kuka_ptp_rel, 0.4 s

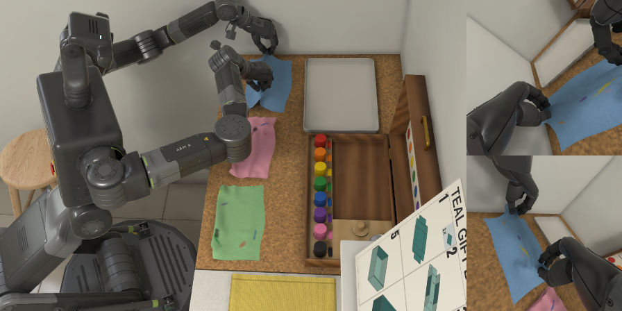R joints 97 0 -90 77 -132 75 -104, 590 128 76, 7 4 -100, 99 13 8, 0, tips 16 40 123, 23 55 125, 6 54 124, -10 43 56, -22 42 51. L joints 66 35 -30 77 51 -74 -10, 679 284 74, 12 7 -99, -89 44 -7, 0, tips 16 -41 125, 23 -58 125, 7 -54 127, -10 -43 56, -22 -42 51. Torso joints 174. Base. Camera 114 -1193 1433, 17 62 -77, 93 -36 -8

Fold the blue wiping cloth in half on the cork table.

R: PTP_REL {A1 4.06, A2 0.75, A3 0.24, A4 1.46, A5 -0.18, A6 1.62, A7 -1.86}
R: GRIP(0.3)
R: SET_index({index_x 0.3, index_y -1.5, index_z 0.1})
L: PTP_REL {A1 1.37, A2 0.28, A3 2.37, A4 1.61, A5 2.27, A6 0.81, A7 -0.89}
L: GRIP(0.4)
